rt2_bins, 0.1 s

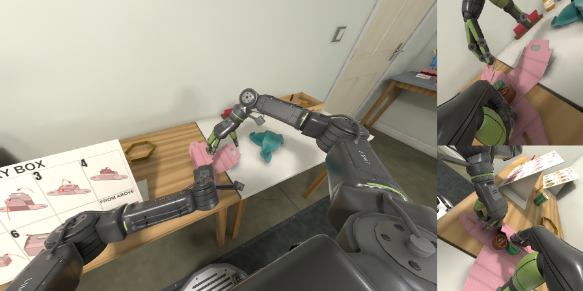R 499 -242 109, 0 -1 -100, 3 100 -1, 96, tips 15 -13 123, 21 105 125, 4 107 126, -13 107 121, -27 101 104. L 431 -142 14, 23 -9 -97, -94 26 -24, 0, tips 21 -44 80, 17 -48 124, 6 -44 74, -10 -40 66, -22 -39 59. Base. Head -24 43. Camera 97 -36 546, 67 -30 -68, -41 -91 0

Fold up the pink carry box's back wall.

0 128 119 127 139 128 128 0 128 128 128 128 129 127 128 129 127 128 128 128 128 128 128 128 128 128 128 128 128 255 128 128 128 128 128 128 128 128 128 128 128 128 128 128 128 128 128 128 128 128
